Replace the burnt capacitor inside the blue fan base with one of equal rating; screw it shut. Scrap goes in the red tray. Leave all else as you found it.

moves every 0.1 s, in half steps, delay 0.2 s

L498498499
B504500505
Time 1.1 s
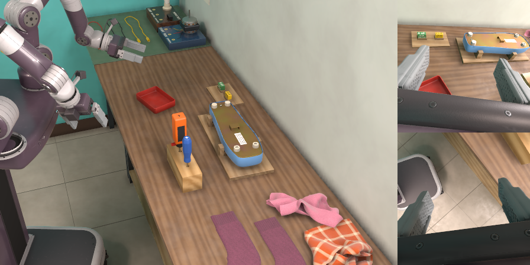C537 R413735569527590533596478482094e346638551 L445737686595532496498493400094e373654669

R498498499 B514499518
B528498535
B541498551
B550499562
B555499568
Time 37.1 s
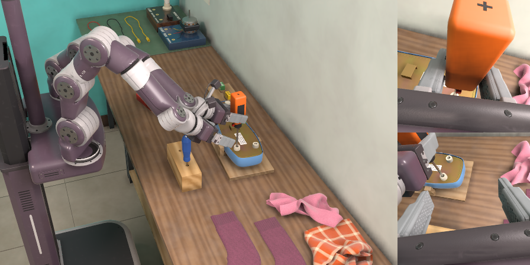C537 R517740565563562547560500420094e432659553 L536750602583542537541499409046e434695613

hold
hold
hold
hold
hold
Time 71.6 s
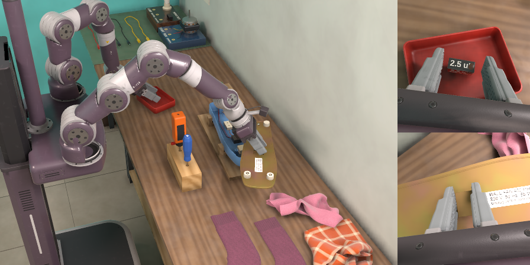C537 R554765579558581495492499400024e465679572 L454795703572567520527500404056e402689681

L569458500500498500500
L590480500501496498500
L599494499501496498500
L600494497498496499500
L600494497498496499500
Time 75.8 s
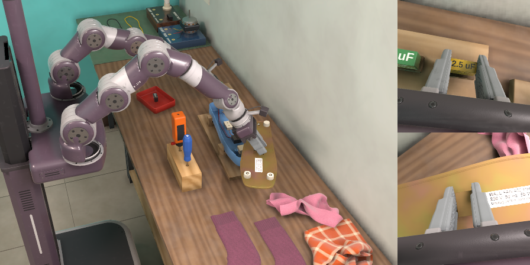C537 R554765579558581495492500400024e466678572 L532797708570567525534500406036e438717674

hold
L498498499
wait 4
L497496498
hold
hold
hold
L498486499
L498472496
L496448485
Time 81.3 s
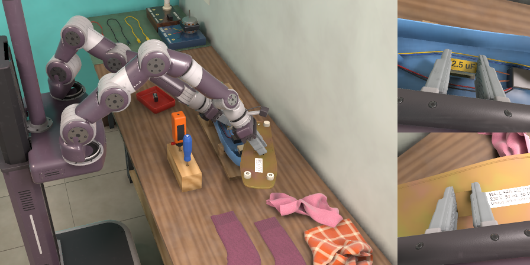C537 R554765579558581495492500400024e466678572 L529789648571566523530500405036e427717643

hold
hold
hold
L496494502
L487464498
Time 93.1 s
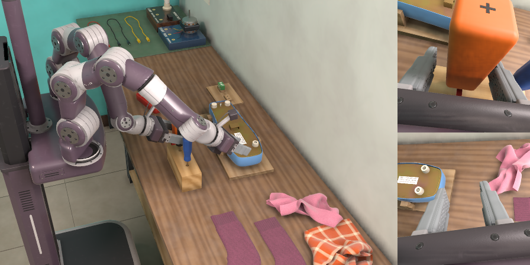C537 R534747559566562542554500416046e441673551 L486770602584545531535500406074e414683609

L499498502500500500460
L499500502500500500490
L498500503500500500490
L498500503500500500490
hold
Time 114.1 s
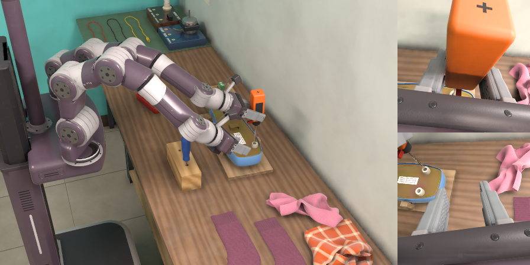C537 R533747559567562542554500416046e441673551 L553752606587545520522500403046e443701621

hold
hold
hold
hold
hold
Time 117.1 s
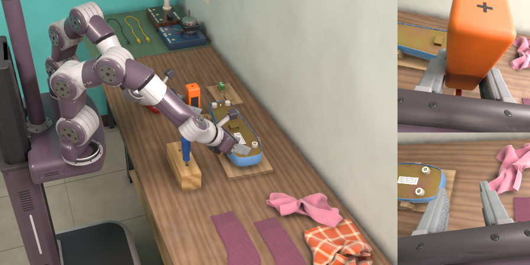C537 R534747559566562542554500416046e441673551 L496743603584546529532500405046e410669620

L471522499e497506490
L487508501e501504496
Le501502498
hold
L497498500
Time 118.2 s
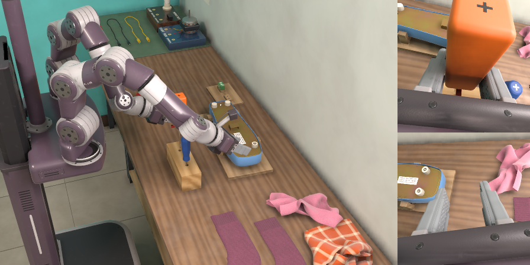C537 R534747559566562542554500416046e441673551 L486753602584546529533499405046e407671616

L497552500
L499560502
L496552502
L496534502
L496516502
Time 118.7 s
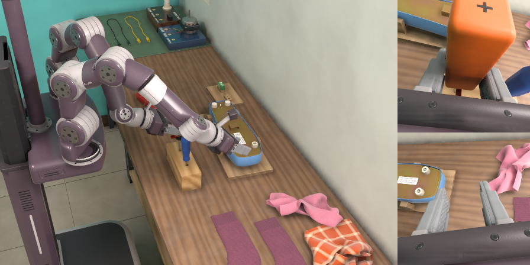C537 R534747559566562542554500416046e441673551 L486763602584546529533499405046e412679611

hold
hold
hold
L496500502500500500528
hold
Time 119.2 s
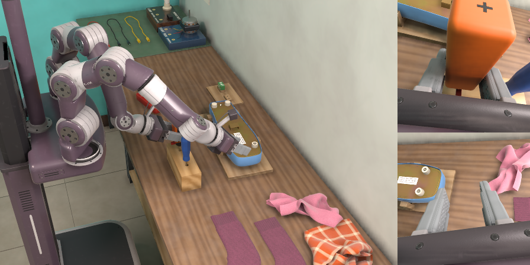C537 R534747559566562542554500416046e441673551 L486770602584545528532499405046e414682609

L498498503
hold
L485496497499500504500
L462490488496500512500
L444486482495500518500
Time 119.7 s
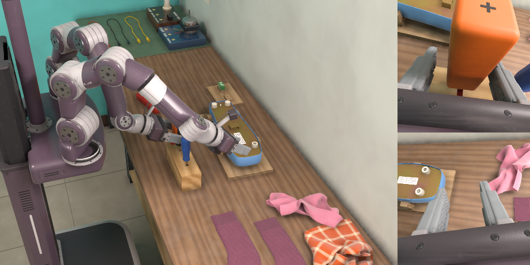C537 R534747559566562542554500416046e441673551 L486770602584546528532499405074e414682610

L439484482493500520500
R497498500500500500540 L439484489495500518500
R499498502500500500540 L442478503496500517500
R499498502500500500540 L447474526496502512500
R498496503500500500540 L455466549499502504500
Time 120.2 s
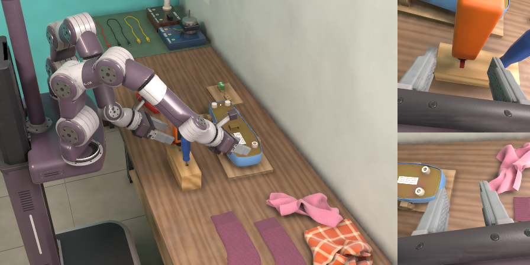C537 R534747559566562542554500416046e441673551 L472767598577559526532500405074e406674612

R496496502500500500540 L460462567501502498520
R497498500500500500540 L461460573502502497500
R499498502500500500537 L461460573502504497500
R499498502e500502500 L462460571502504497500e458464563
L471468558502502497500
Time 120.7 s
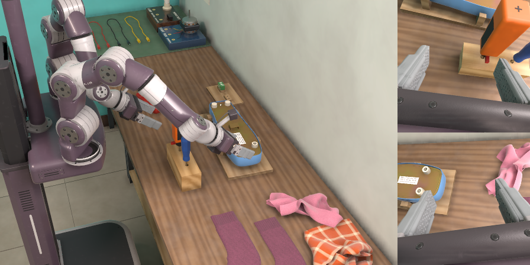C537 R534747559566562543554500416086e441673550 L461757612577560523529499404094e395664625

L484484533
hold
hold
hold
hold
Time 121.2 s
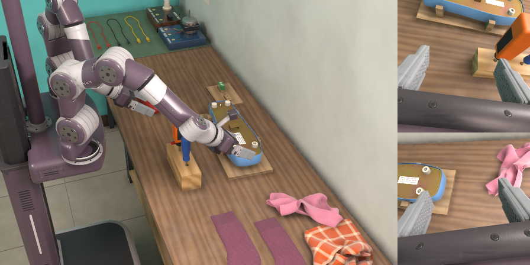C537 R534747559566562543554500416094e441673550 L456752621578559522527500404094e388658635

hold
hold
hold
R498498503
hold
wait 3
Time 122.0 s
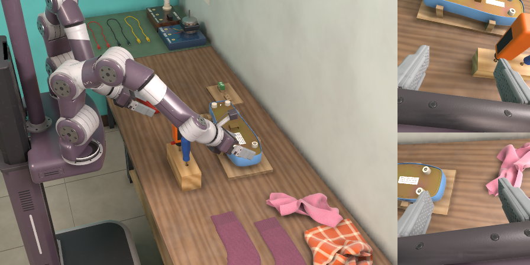C537 R534747560566562543554500416094e441673551 L456752621578559522527500404094e388658635

hold
hold
hold
hold
hold
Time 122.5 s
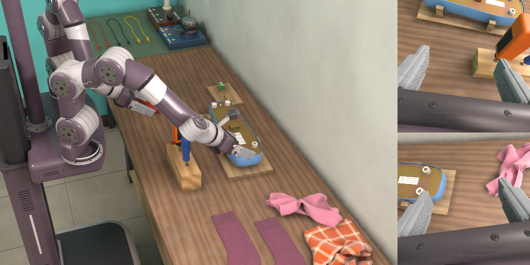C537 R534747560566562543554500416094e441673551 L456752621578559522527500404094e388658635

hold
hold
hold
hold
hold
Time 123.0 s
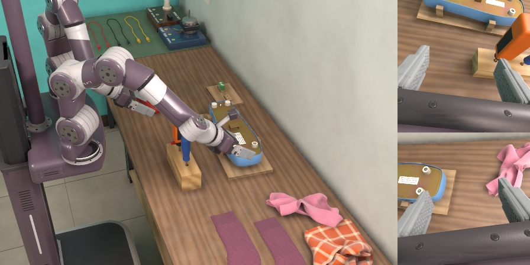C537 R534747560566562543554500416094e441673551 L456752621578559522527500404094e388658635

done
